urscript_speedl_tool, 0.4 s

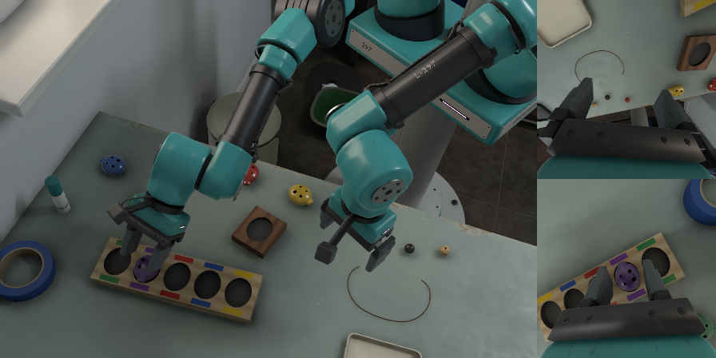R -186 898 483, -37 75 -55, -83 -1 55, 49. L 172 804 471, 0 100 0, -66 0 75, 94. Camera 963, 3 81 59, 100 -4 0

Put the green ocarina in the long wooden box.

speedl(in_tool([-0.031, 0.079, -0.083, 0.37, -0.17, -0.52]), a=5) # right
rq_move(82) # right
speedl(in_tool([0.000, 0.000, 0.000, 0.00, 0.00, 0.00]), a=5) # left
rq_move(0) # left
